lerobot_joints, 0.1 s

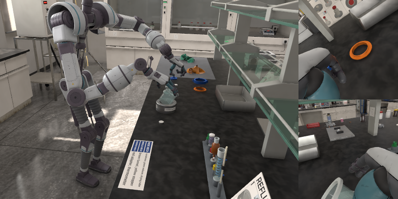R joints 28 17 -28 116 10 -75 67, 661 -6 953, 19 53 -83, 94 -34 0, 119, tips 21 -13 152, 30 130 153, 5 130 155. L joints 50 81 -65 112 34 -51 73, 575 510 888, -1 1 -100, -94 -35 0, 26, tips 24 -26 133, 25 -90 135, 8 -54 93. Torso joints 546. Base. Camera 1139 -1455 1512, -36 85 -39, 92 40 3
{"right_j1.pos": 28.3, "right_j2.pos": 16.7, "right_j3.pos": -28.0, "right_j4.pos": 116.5, "right_j5.pos": 9.5, "right_j6.pos": -75.0, "right_j7.pos": 67.2, "right_grip.pos": 100, "right_thumb_x.pos": 21.0, "right_thumb_y.pos": -13.4, "right_thumb_z.pos": 151.5, "right_index_x.pos": 30.0, "right_index_y.pos": 129.9, "right_index_z.pos": 153.5, "right_middle_x.pos": 5.4, "right_middle_y.pos": 130.4, "right_middle_z.pos": 155.0, "left_j1.pos": 49.8, "left_j2.pos": 81.0, "left_j3.pos": -65.0, "left_j4.pos": 112.1, "left_j5.pos": 34.1, "left_j6.pos": -51.2, "left_j7.pos": 72.8, "left_grip.pos": 22, "left_thumb_x.pos": 24.0, "left_thumb_y.pos": -25.8, "left_thumb_z.pos": 133.3, "left_index_x.pos": 24.9, "left_index_y.pos": -90.4, "left_index_z.pos": 134.9, "left_middle_x.pos": 8.5, "left_middle_y.pos": -54.3, "left_middle_z.pos": 93.4, "t1.pos": 546.4, "forward.pos": 0.0, "left.pos": 0.0, "turn_left.pos": 0.0}

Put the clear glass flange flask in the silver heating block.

{"right_j1.pos": 28.2, "right_j2.pos": 16.3, "right_j3.pos": -28.3, "right_j4.pos": 115.7, "right_j5.pos": 9.0, "right_j6.pos": -74.3, "right_j7.pos": 67.2, "right_grip.pos": 100, "right_thumb_x.pos": 21.0, "right_thumb_y.pos": -13.5, "right_thumb_z.pos": 152.5, "right_index_x.pos": 29.9, "right_index_y.pos": 129.6, "right_index_z.pos": 154.0, "right_middle_x.pos": 5.5, "right_middle_y.pos": 130.0, "right_middle_z.pos": 154.9, "left_j1.pos": 49.8, "left_j2.pos": 81.0, "left_j3.pos": -65.0, "left_j4.pos": 112.1, "left_j5.pos": 34.1, "left_j6.pos": -51.2, "left_j7.pos": 72.8, "left_grip.pos": 22, "left_thumb_x.pos": 24.7, "left_thumb_y.pos": -26.0, "left_thumb_z.pos": 133.4, "left_index_x.pos": 25.0, "left_index_y.pos": -90.4, "left_index_z.pos": 135.6, "left_middle_x.pos": 8.5, "left_middle_y.pos": -53.6, "left_middle_z.pos": 93.0, "t1.pos": 546.4, "forward.pos": 0.0, "left.pos": -0.2, "turn_left.pos": 0.0}
